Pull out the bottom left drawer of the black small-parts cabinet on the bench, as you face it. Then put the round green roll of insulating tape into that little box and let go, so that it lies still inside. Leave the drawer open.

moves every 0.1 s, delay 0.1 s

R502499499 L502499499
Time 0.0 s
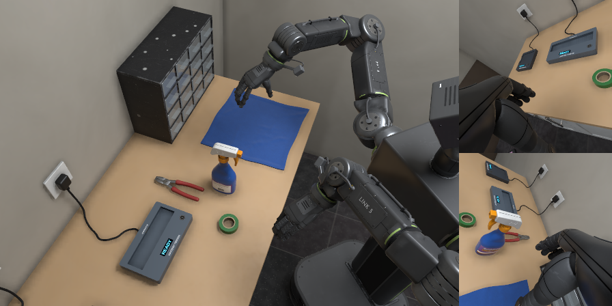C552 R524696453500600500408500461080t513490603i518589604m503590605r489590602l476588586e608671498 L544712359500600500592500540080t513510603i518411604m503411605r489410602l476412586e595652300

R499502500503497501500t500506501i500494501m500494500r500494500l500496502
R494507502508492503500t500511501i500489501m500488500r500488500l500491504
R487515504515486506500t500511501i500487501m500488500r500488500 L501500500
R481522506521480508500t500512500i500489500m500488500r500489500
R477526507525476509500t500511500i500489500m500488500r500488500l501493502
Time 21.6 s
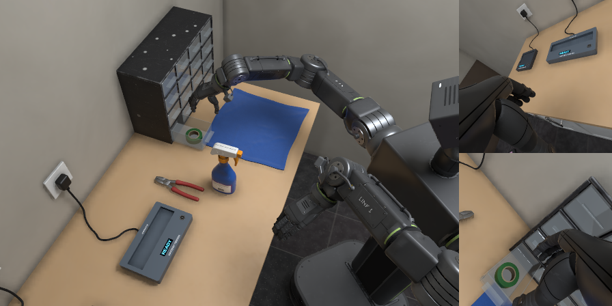C552 R484723468500600500401500517063t512501605i518577605m503577606r489577602l477579590e572704494 L544712360500600500592500540080t513510603i518411604m503411605r489410602l476412586e595652300

done
